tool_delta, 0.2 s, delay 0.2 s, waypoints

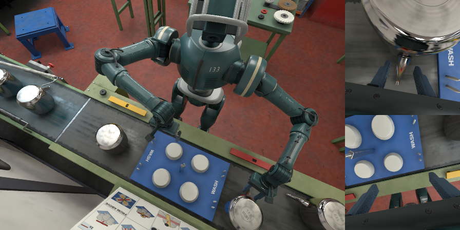R -26 722 261, 0 100 0, -90 0 44, 110. L 387 908 18, -27 90 -34, -79 0 61, 50. Base. Camera 965, 1 90 44, 100 -1 0

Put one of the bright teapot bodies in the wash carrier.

R499500501 L503500541500509500460 B499500500
